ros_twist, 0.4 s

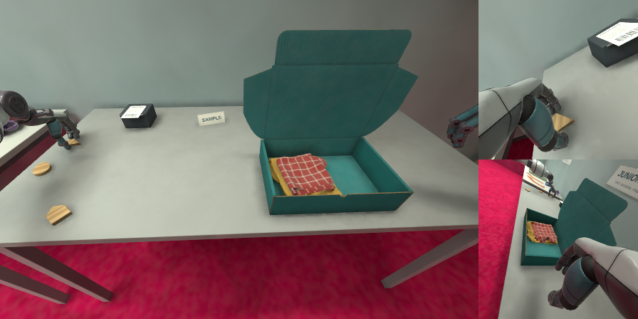R 565 -635 206, 0 0 -100, 58 81 0, 50, tips 21 23 153, 30 93 155, 6 93 154. L 951 647 22, 3 1 -100, -99 -16 -3, 54, tips 21 -21 153, 30 -95 155, 6 -95 155. Base. Head -5 42. Camera 247 -7 491, 74 -7 -67, -9 -100 0

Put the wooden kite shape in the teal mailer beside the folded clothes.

right_twist: {linear: {x: 0.000, y: 0.000, z: 0.000}, angular: {x: 0.00, y: 0.00, z: 0.00}}
right_gripper: {position: 0.050}
right_thumb: {thumb_x: 0.000, thumb_y: 0.000, thumb_z: 0.000}
right_index: {index_x: 0.000, index_y: 0.000, index_z: 0.000}
right_middle: {middle_x: 0.000, middle_y: 0.000, middle_z: 0.000}
left_twist: {linear: {x: 0.000, y: 0.000, z: 0.000}, angular: {x: 0.00, y: 0.00, z: 0.00}}
left_gripper: {position: 0.025}
left_thumb: {thumb_x: 0.000, thumb_y: -0.030, thumb_z: 0.000}
left_index: {index_x: 0.000, index_y: 0.034, index_z: 0.000}
left_middle: {middle_x: 0.000, middle_y: 0.022, middle_z: 0.000}
cmd_vel: {linear: {x: 0.000, y: 0.000}, angular: {z: 0.000}}
head: {pan: 0.00, tilt: 0.00}
